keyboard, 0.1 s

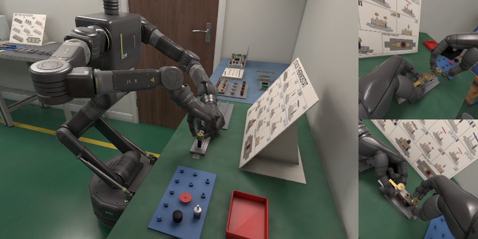R 75 421 643, -1 100 0, 100 1 -5, 23, tips 15 28 125, 24 66 125, 6 66 126, -9 40 63, -21 39 57. L 98 457 699, -55 47 -69, -78 0 62, 5, tips 15 -32 124, 16 -61 125, 7 -44 65, -10 -42 57, -21 -41 52. Base. Camera 491, 1 50 87, 100 -1 0

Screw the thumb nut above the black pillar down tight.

R> f1 q3 x11 thumb 0 3 0 index 0 -3 0 middle 0 -3 0 little 0 0 1 L> x5
